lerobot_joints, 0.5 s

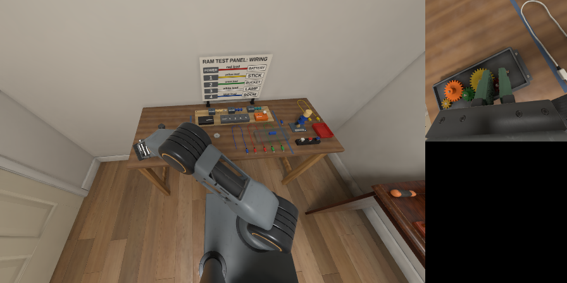R joints -60 51 85 -63 47 -61, 449 431 83, 68 -13 -72, -20 -98 -1, 13. Torso joints 467. Base. Camera 12 167 724, 58 0 -82, 1 -100 0
{"j1.pos": -60.1, "j2.pos": 51.4, "j3.pos": 85.2, "j4.pos": -63.4, "j5.pos": 47.2, "j6.pos": -61.1, "grip.pos": 14, "t1.pos": 467.0, "forward.pos": 0.0, "left.pos": 0.0, "turn_left.pos": 0.0}

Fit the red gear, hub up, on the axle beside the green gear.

{"j1.pos": -60.1, "j2.pos": 53.1, "j3.pos": 84.7, "j4.pos": -64.4, "j5.pos": 46.7, "j6.pos": -59.7, "grip.pos": 0, "t1.pos": 467.0, "forward.pos": 0.0, "left.pos": 0.0, "turn_left.pos": 0.0}
